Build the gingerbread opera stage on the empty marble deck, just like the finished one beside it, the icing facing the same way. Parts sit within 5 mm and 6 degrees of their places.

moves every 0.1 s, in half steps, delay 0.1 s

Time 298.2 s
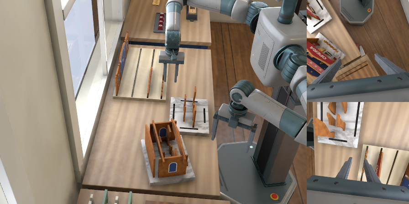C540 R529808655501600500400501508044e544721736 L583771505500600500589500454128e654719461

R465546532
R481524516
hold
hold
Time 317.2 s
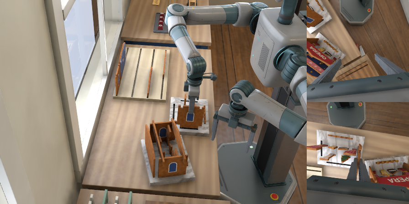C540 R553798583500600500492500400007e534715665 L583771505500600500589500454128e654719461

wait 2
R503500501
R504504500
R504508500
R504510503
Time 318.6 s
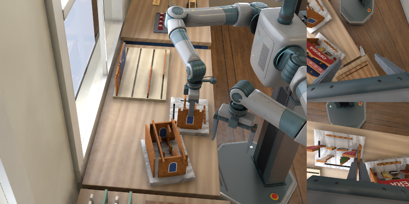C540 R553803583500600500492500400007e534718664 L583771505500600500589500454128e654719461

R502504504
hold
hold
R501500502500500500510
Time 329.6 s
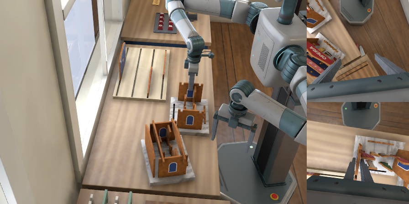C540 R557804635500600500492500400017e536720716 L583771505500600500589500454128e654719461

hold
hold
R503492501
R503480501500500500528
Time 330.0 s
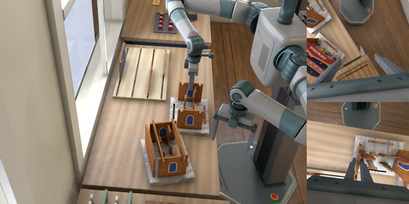C540 R557804636500600500492500400016e536720716 L583771505500600500589500454128e654719461

R503454501
R501430502
R495418507500502500500
R487418514500506500500
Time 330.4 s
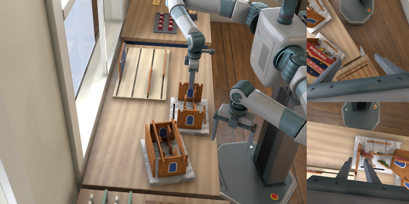C540 R557799635500600500492500400044e536716717 L583771505500600500589500454128e654719461

R469438527500516500500
R450458542500526500500e522472554
R424478562501538502500e527488574
R403490578501548502500e534496586
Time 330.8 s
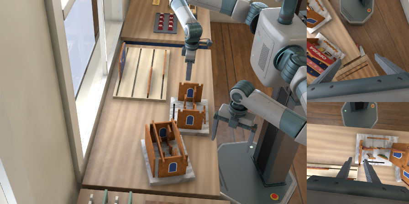C540 R551787640500600500482500402044e539709722 L583771505500600500589500454128e654719461

R387496591499556503500e538506586
R378500595499560503500e539508583
R376500599499560503500
R376500599499560503500
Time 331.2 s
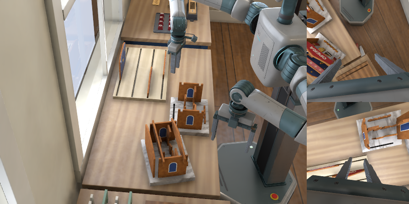C540 R536786651499600500457500410044e545709736 L583771505500600500589500454128e654719461

R376498599499562503500
R376498599499562503500
R376498599499562503500
R375500597500562504500e511504517
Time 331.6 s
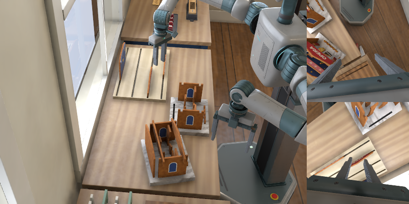C540 R515786667499600499429499429044e550711745 L583771505500600500589500454128e654719461

R375500597500562504500
R375498597500562504500
R375498597499560503500
R376498596499560503500
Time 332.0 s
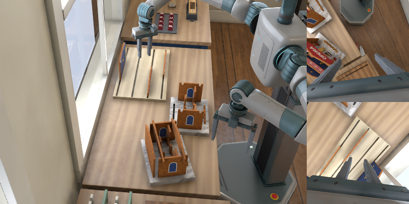C540 R492787685498600499408498462044e552712748 L583771505500600500589500454128e654719461

R380498594499558503500
R387498586500556504500
R406500574500548504500
R424504558502538504500
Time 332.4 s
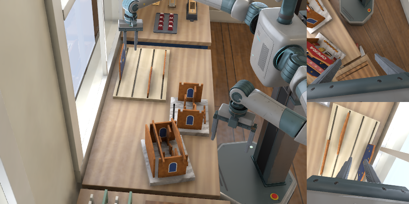C540 R475786698498600499401498489044e549714745 L583771506500600500589500454128e654719461

R450504538501524502500
R470504520501514502500
R487502509
hold
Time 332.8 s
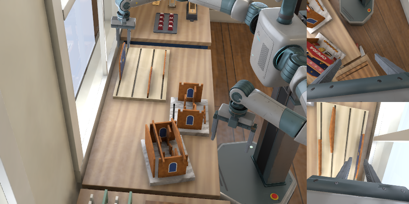C540 R465787706497600500400497507044e546715739 L583771505500600500589500454128e654719461

hold
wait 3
R502498499
R504498498
hold
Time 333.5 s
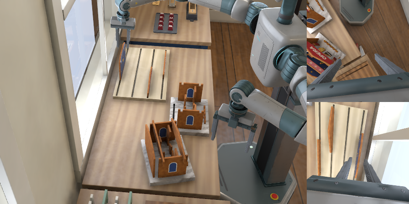C540 R464788706496600500400496508044e546715739 L583771505500600500589500454128e654719461

hold
hold
R503510501
R501524502
R501546502
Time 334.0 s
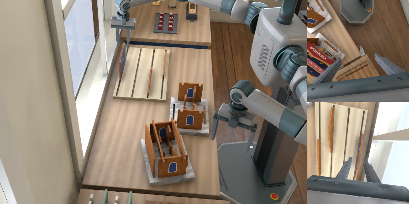C540 R464788706496600500400496508044e546715739 L583771505500600500589500454128e654719461

R501562502
R502560499
R502548499e495522491
R502528499e495512491
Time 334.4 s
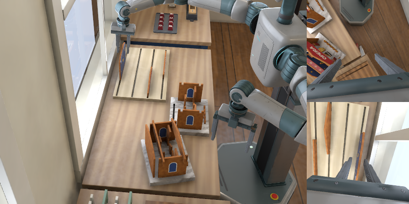C540 R464798706497600500400497508044e545720739 L583771505500600500589500454128e654719461

R503514501501500502460e497506495
R503506501501500502460e497504495
R503500501500500500467e500502496
Re497500495
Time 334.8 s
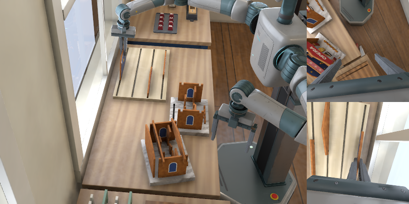C540 R464800706496600500400496508008e545721739 L583771505500600500589500454128e654719461

hold
R503488501
R503474501
R503444501
R504418500
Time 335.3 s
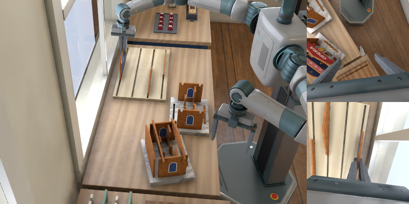C540 R464799706496600500400496508008e545721739 L583771506500600500589500454128e654719461

R512400489
R523400475
R540420452
R556444430
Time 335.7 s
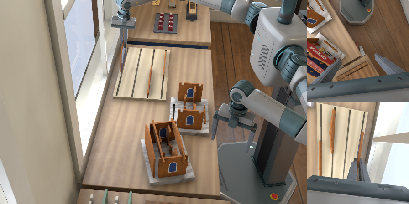C540 R465786704496600500400496508008e546714739 L583771506500600500589500454128e654719461

R574470405e506476503
R588484387e500482496
R595494376499500498500e495484487
R601496373e491484478
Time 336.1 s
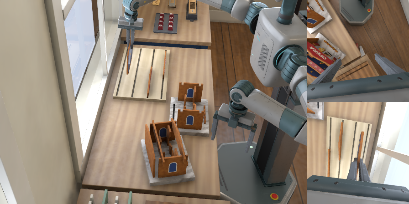C540 R475779691496600501400496508008e547709741 L583771506500600500589500454128e654719461

R601498373498500496500
R602498372
R602498370498500496500
R601496369
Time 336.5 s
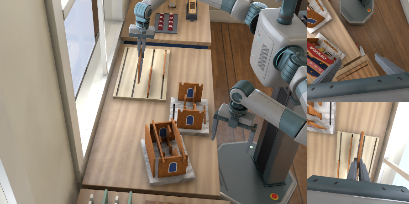C540 R493779668497600500400497508008e546707737 L583771505500600500589500454128e654719461

R601498369
R600498371498500496500e469486419
R600498371
R599496374
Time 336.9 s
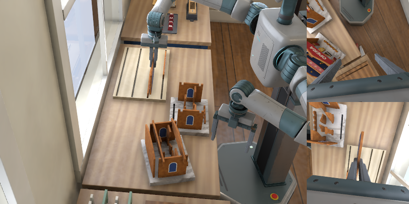C540 R509779646498600500400498508008e541705727 L583771505500600500589500454128e654719461

R601498373499500498500
R599500374
R593514384499500498500
R580532398
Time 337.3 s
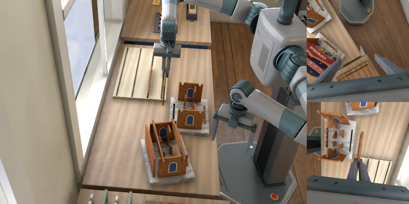C540 R524779625499600500400499508008e537703711 L583771505500600500589500454128e654719461

R563556422499500498500
R546572445e486538435
R527568470
R515552485
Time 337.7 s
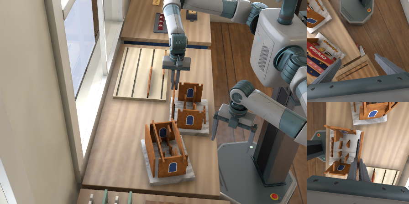C540 R534788612500600500400500508008e534706697 L583771505500600500589500454128e654719461

R507528496
hold
R502502504
hold
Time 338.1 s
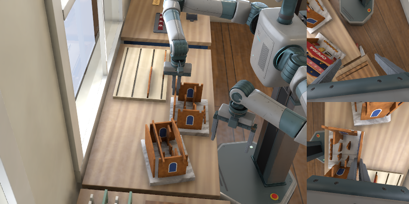C540 R535794611500600500400500508008e533710694 L583771505500600500589500454128e654719461

hold
hold
R501496502
hold
R499494503
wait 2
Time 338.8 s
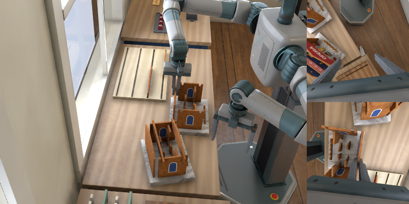C540 R535794611500600500400500508008e533710694 L583771505500600500589500454128e654719461

hold
R502498504
R502502504
R504506503
R504510503
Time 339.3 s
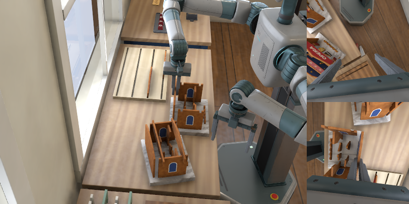C540 R535794611500600500400500508008e533710695 L583771505500600500589500454128e654719461

R504510503
R504512503
R502512504
R501512502
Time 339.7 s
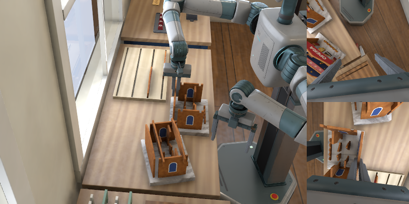C540 R535796611500600500400500508008e533711695 L583771505500600500589500454128e654719461

R501512502
R501512502
R501512502
R501512502
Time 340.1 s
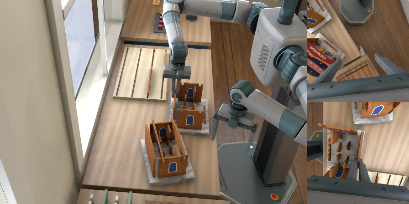C540 R535799611500600500400500508008e533713694 L583771505500600500589500454128e654719461

hold
hold
hold
R502502504500500500510
R502502504500500500509
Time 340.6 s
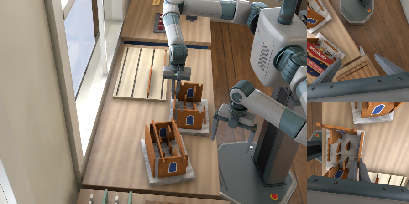C540 R535800611500600500400500508008e532714694 L583771505500600500589500454128e654719461

hold
hold
R504494503
R503484501
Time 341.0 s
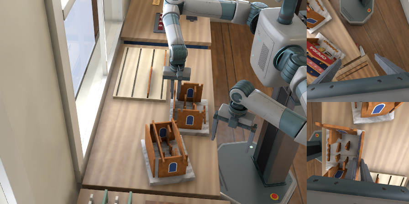C540 R535800611500600500400500508017e532714694 L583771505500600500589500454128e654719461

R501468502498500501528
R501444502
R502428504
R501426506
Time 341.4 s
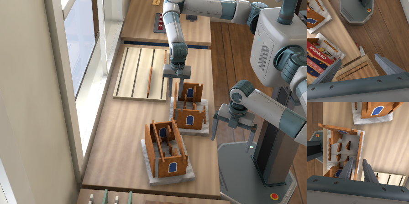C540 R535797611500600500400500508045e533712695 L583771505500600500589500454128e654719461

R502442517
R499464537
R496484565e509488556
R493494599e515494589
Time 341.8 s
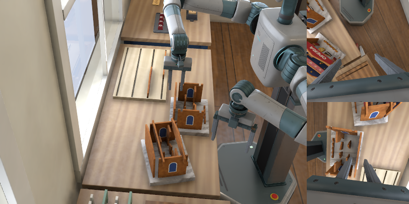C540 R535787612500600499400500508045e534706698 L583771505500600500589500454128e654719461

R490498627e524498619
R489500648e534504638
R489506661e545510646
R489518666e555518652
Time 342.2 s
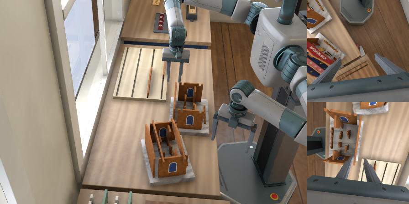C540 R533786630499600499400500508045e537706715 L583771505500600500589500454128e654719461

R489530666e562524646
R489544666
R489556666
R488566667
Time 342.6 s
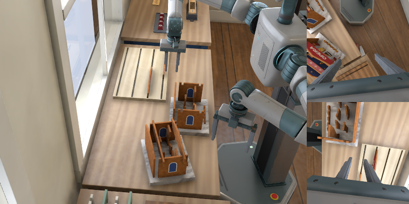C540 R531790657500600499400500508045e547709740 L583771505500600500589500454128e654719461

R488572667
R488574667e592542608
R488574667e593534596
R489572664
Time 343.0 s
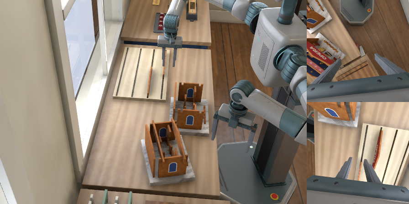C540 R529800680500600499400500508045e562717761 L583771505500600500589500454128e654719461

R488570659
R491564642
R492552619
R493538587
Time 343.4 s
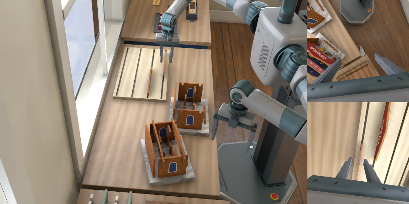C540 R527812706500600499400500508045e577722774 L583771506500600500589500454128e654718461

R497524558
hold
R500504513
hold
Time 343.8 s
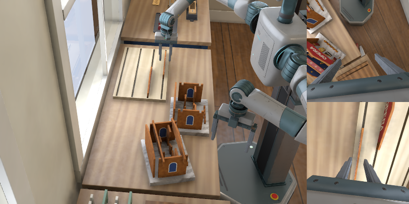C540 R526818720500600499400500508045e583724779 L583771506500600500589500454128e654718461

hold
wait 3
R504498498
hold
hold
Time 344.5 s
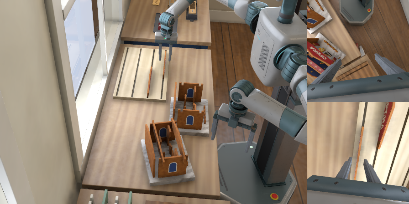C540 R526819721500600499400500508045e583724779 L583771506500600500589500454128e654718461

hold
R502506499
R502514499
R500528500
R500536500
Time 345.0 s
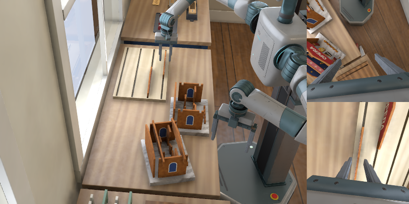C540 R526819721500600499400500508045e583725778 L583771506500600500589500454128e654718461

R500536500
R502528499
R503516501
R503508501500500500460
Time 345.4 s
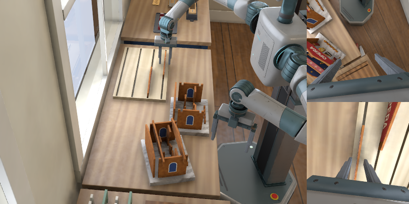C540 R526825721500600500400500508045e582727778 L583771506500600500589500454128e654718461

R501502502500500500460
R500500500500500500460
hold
R502496499
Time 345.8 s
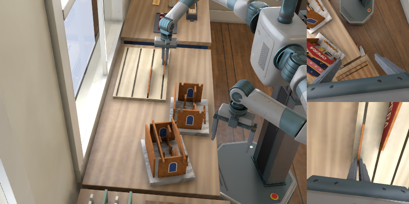C540 R526826721500600500400500508007e581727777 L583771506500600500589500454128e654718461

R503488501
R503472501
R503444501
R503416496e508468507 Le496500502
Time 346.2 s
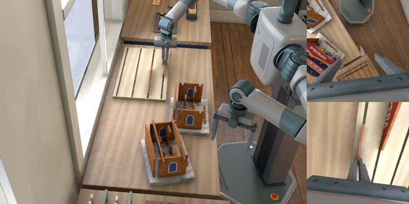C540 R526825721500600500400500508007e582727778 L583771506500600500589500454128e654718461

R505384484
R507360467
R512348437
R518348409
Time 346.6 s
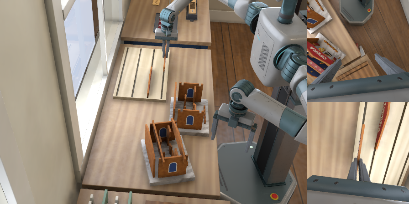C540 R526809719500600499400500508007e584721779 L583771506500600500589500454128e654718461

R523368380e432442447
R525392358e414442430
R528428346e403444413
R529456340
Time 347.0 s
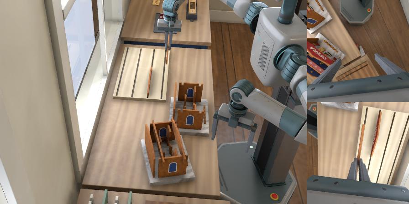C540 R529787702500600500400500508007e576713773 L583771506500600500589500454128e654719461

R531480339
R531490339
R529496340e402480373
R529498338e407478361
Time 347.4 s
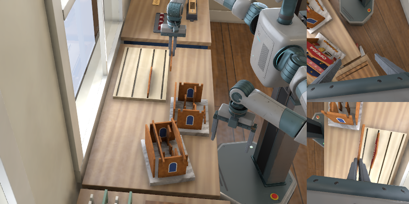C540 R533782676500600500400500508007e559706756 L583771505500600500589500454128e654719461

R528498338e414480353
R530498338e423484348
R529498340e434488343
R529498340e444490340
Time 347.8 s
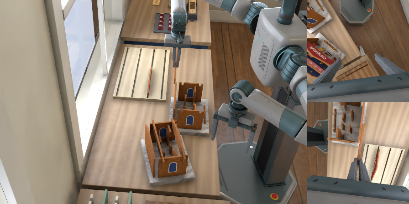C540 R537782650500600500400500508007e545703733 L583771505500600500589500454128e654719461

R528498346
R528502355
R524514377
R520528404
